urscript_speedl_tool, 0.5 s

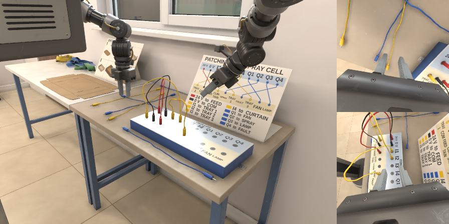R 144 273 811, -53 76 37, 58 0 82, 34. L -202 368 1053, 0 100 0, 85 0 -52, 31. Base. Camera 1208, 1 40 92, 100 -1 0

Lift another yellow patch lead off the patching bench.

speedl(in_tool([-0.001, 0.001, 0.031, 0.01, -0.01, -0.02]), a=5) # right
rq_move(166) # right
speedl(in_tool([0.000, 0.000, 0.000, 0.00, 0.00, 0.00]), a=5) # left
rq_move(182) # left
set_base([0.000, 0.000, 0.000])
